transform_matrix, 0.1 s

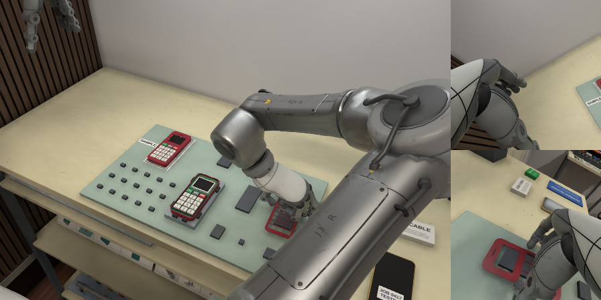R 561 -277 28, 20 -3 -98, -15 -99 0, 36, tips 14 15 126, 16 87 128, 7 47 81, -11 44 71. L 595 262 323, 0 0 -100, -100 0 0, 104, tips 9 10 133, 25 -112 135, 7 -113 135, -11 -113 131. Camera 25 -299 628, 73 23 -65, 32 -95 2
right matrix: 0.969 -0.149 0.195 0.561 -0.146 -0.989 -0.030 -0.277 0.198 0.001 -0.980 0.028; gripper: 0.036; thumb: 0.014 0.015 0.126; index: 0.016 0.087 0.128; middle: 0.007 0.047 0.081; ring: -0.011 0.044 0.071
left matrix: 0.000 -1.000 -0.002 0.595 -1.000 0.000 0.000 0.262 0.000 0.002 -1.000 0.323; gripper: 0.104; thumb: 0.009 0.010 0.133; index: 0.025 -0.112 0.135; middle: 0.007 -0.113 0.135; ring: -0.011 -0.113 0.131

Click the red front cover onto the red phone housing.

right matrix: 0.970 -0.147 0.192 0.560 -0.144 -0.989 -0.029 -0.276 0.194 0.001 -0.981 0.025; index: 0.016 0.086 0.127
